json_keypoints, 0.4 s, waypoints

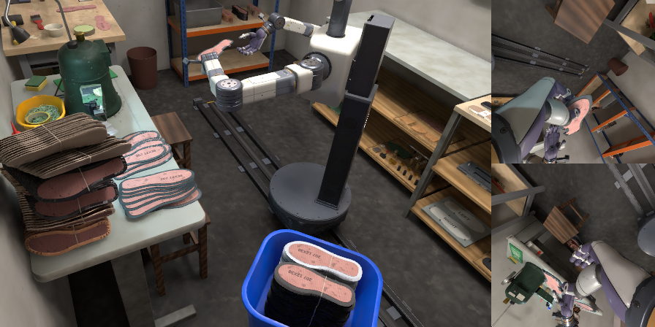R 549 -146 913, 53 85 2, 13 -6 -99, 47, tips 15 16 124, 21 78 125, 4 77 125, -12 78 122, -27 80 110. L 614 94 910, 53 -84 10, -7 7 99, 0, tips 15 -39 124, 21 -54 126, 4 -53 124, -13 -50 122, -28 -50 110. Base. Camera -250 1540 1706, 30 -70 -65, -90 -44 6
{"right": {"points": [485.8, -248.2, 910.5, 545.1, -144.5, 945.5, 553.6, -148.4, 879.6], "thumb": [15.1, 16.1, 124.2], "index": [21.0, 77.8, 125.2], "middle": [4.0, 77.5, 125.3], "ring": [-12.4, 78.3, 121.8], "little": [-27.2, 80.0, 109.5]}, "left": {"points": [551.2, 195.6, 897.4, 613.6, 95.0, 919.5, 615.0, 93.5, 899.6], "thumb": [14.9, -39.0, 123.7], "index": [20.7, -54.1, 125.8], "middle": [4.0, -52.8, 124.0], "ring": [-12.9, -49.9, 122.0], "little": [-27.8, -50.4, 109.5]}, "base": [0.0, 0.0, 0.000]}

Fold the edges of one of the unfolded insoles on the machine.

{"right": {"points": [485.6, -248.2, 910.5, 544.9, -144.5, 945.7, 553.4, -148.4, 879.5], "thumb": [15.3, 16.2, 124.2], "index": [21.0, 77.9, 125.2], "middle": [4.1, 77.6, 125.2], "ring": [-12.5, 77.9, 121.7]}, "left": {"points": [551.2, 195.6, 897.4, 613.5, 95.0, 919.5, 615.0, 93.5, 899.6], "thumb": [14.4, -51.4, 118.9], "index": [20.2, -45.5, 122.6], "middle": [4.2, -51.8, 123.8], "ring": [-12.5, -47.6, 120.9], "little": [-27.8, -50.3, 109.5]}, "base": [0.1, 0.0, 0.000]}
